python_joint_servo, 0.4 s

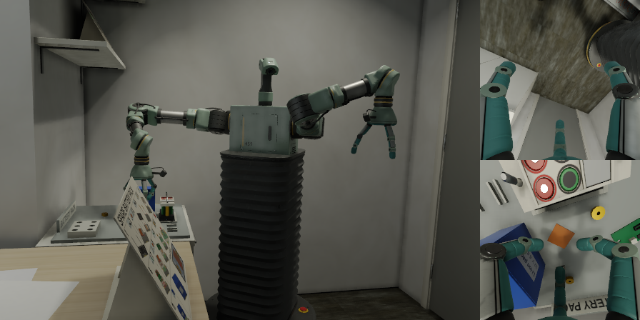R joints 107 71 -127 116 -118 81 -145, 392 -395 78, 0 0 -100, 97 -23 0, 56, tips 0 -36 138, 32 18 138, -31 18 138. L joints 100 1 66 106 18 142 102, 330 500 334, 0 0 -100, 0 -100 0, 142, tips 0 82 147, 71 -41 147, -71 -41 147. Torso joints 321. Base. Camera 1740 537 470, -93 -35 -13, -36 93 3
right.servo_j([1.867, 1.232, -2.219, 2.023, -2.054, 1.417, -2.537])
right.gripper.move(0.056)
right.move_thumb(0.000, -0.036, 0.138)
right.move_index(0.032, 0.018, 0.138)
right.move_middle(-0.031, 0.018, 0.138)
left.servo_j([1.737, 0.021, 1.144, 1.853, 0.307, 2.485, 1.777])
left.gripper.move(0.142)
left.move_thumb(0.000, 0.082, 0.147)
left.move_index(0.071, -0.041, 0.147)
left.move_middle(-0.071, -0.041, 0.147)
torso.move(0.321)
base.move(0.000, 0.000, 0.000)

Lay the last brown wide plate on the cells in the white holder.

right.servo_j([1.753, 1.206, -2.220, 1.984, -2.079, 1.300, -2.495])
right.gripper.move(0.057)
right.move_thumb(0.000, -0.035, 0.137)
right.move_index(0.032, 0.019, 0.138)
left.servo_j([1.737, 0.022, 1.144, 1.854, 0.307, 2.484, 1.777])
